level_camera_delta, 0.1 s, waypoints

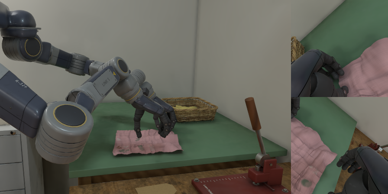R 21 299 834, 2 100 6, 96 -3 27, 57, tips 15 11 124, 21 82 125, 4 83 125, -12 83 122, -27 85 109. L 86 369 1083, 5 100 -5, -99 4 -11, 22, tips 15 -29 124, 21 -66 125, 4 -66 125, -12 -61 121, -28 -64 109. Base. Camera 385, 0 21 98, 100 -2 0

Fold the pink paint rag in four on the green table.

R531514517500499500478t500511500i500490500m500488500r500490500l500489500 L500501500500500500501t500501500i500500500m500499499r500500500l500501500 B500500500
